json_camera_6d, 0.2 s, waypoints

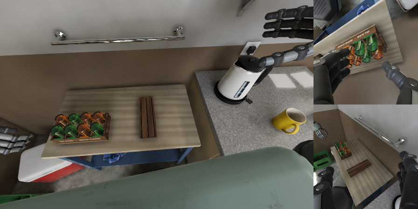R 264 -148 294, -79 -11 60, 45 -78 44, 126, tips 0 -75 145, 23 74 147, 0 74 147, -23 74 147. L -525 118 479, 21 21 95, -86 -42 28, 65, tips 0 42 145, 23 -39 147, 0 -41 147, -23 -40 147. Base. Camera 707, 0 -56 -83
{"right": {"position": [0.264, -0.148, 0.294], "rotation": [-0.420, -0.619, -0.664, 0.449, -0.777, 0.440], "gripper": 0.126, "thumb": [0.000, -0.075, 0.145], "index": [0.023, 0.074, 0.147], "middle": [0.000, 0.074, 0.147], "ring": [-0.023, 0.074, 0.147]}, "left": {"position": [-0.525, 0.118, 0.479], "rotation": [-0.459, 0.884, -0.090, -0.862, -0.419, 0.285], "gripper": 0.065, "thumb": [0.000, 0.042, 0.145], "index": [0.023, -0.039, 0.147], "middle": [0.000, -0.041, 0.147], "ring": [-0.023, -0.040, 0.147]}, "base": [0.000, 0.000, 0.000]}

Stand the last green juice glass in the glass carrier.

{"right": {"position": [0.264, -0.148, 0.295], "rotation": [-0.418, -0.620, -0.664, 0.449, -0.777, 0.442], "gripper": 0.126, "thumb": [0.000, -0.075, 0.145], "index": [0.023, 0.074, 0.147], "middle": [0.000, 0.074, 0.147], "ring": [-0.023, 0.074, 0.147]}, "left": {"position": [-0.524, 0.117, 0.480], "rotation": [-0.460, 0.884, -0.090, -0.862, -0.419, 0.285], "gripper": 0.065, "thumb": [0.000, 0.042, 0.145], "index": [0.023, -0.040, 0.147], "middle": [0.000, -0.041, 0.147], "ring": [-0.023, -0.040, 0.147]}, "base": [0.000, 0.000, 0.000]}
